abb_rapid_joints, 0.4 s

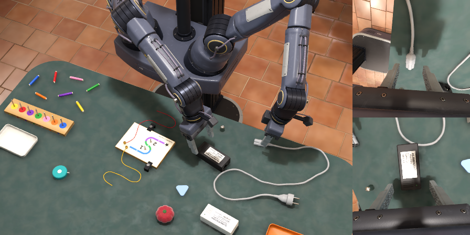R joints -46 72 15 55 -23 58 -15, 412 313 67, 4 25 -97, 98 -18 -1, 74. L joints -76 -27 -115 102 -29 63 72, 287 486 59, 5 -26 -96, 98 21 0, 48. Torso joints 433. Camera 1314 788 1575, -50 -32 -80, -49 87 -4
T_ROB_R: MoveAbsJ [-46.4,72.4,15.1,55.4,-23.2,58.0,-15.2], vmax, fine, tool0;
T_ROB_R: g_MoveTo 74.4;
T_ROB_L: MoveAbsJ [-76.2,-26.7,-114.6,102.4,-29.4,62.6,72.3], vmax, fine, tool0;
T_ROB_L: g_MoveTo 47.8;
Set_torso [432.7];

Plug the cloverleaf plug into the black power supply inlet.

T_ROB_R: MoveAbsJ [-46.5,73.0,14.8,55.9,-23.5,56.5,-14.9], vmax, fine, tool0;
T_ROB_L: MoveAbsJ [-76.4,-27.1,-114.9,102.7,-29.9,62.0,72.6], vmax, fine, tool0;
